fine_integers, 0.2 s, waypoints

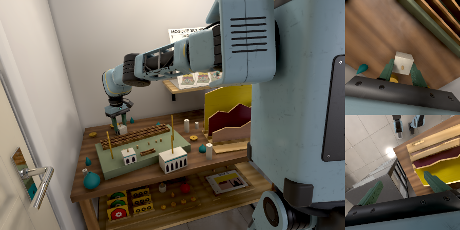R 341 -132 279, 0 0 -100, 0 100 0, 110. L 465 650 38, -1 1 -100, -72 70 1, 43. Base. Camera -487 414 513, 91 -3 -41, -6 -100 -5
34080,-13206,27884,-13,-31415,10,11000,46479,64959,3759,12206,-28925,-161,4283,0,0,0

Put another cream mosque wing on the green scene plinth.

34079,-13192,27930,-12,-31418,11,11000,44421,62865,7413,14224,-28011,-49,3288,-23,42,-4
